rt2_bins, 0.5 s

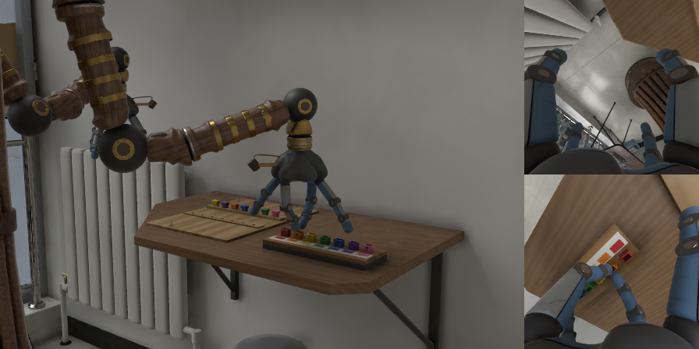R 395 -638 63, 0 0 -100, 99 -17 0, 5, tips 0 -12 179, 137 0 165, 0 13 179, -136 0 165. L 591 85 175, 0 0 -100, 0 -100 0, 195, tips 0 110 179, 110 0 179, 0 -110 179, -110 0 179. Camera -939 -1261 432, 87 47 -17, 48 -88 0

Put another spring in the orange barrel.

0 128 128 124 128 128 128 250 128 126 129 128 128 128 128 130 130 128 128 128 128 128 128 128 128 128 0 128 128 128 128 128 128 128 128 128 128 128 128
